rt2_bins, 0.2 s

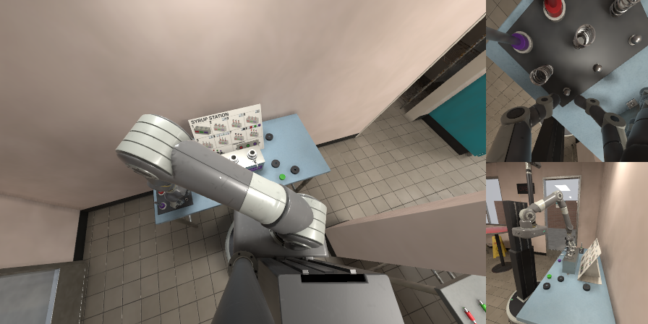R 238 482 54, 0 0 -100, 90 -44 0, 25, tips 0 -25 176, 30 124 157, 0 23 178, -30 125 157. Base. Head 0 63. Camera 3 156 944, 45 0 -89, -1 -100 0

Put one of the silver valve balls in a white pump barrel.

0 128 128 124 128 128 128 213 128 128 128 128 128 128 128 128 128 128 128 128 128 128 128 128 128
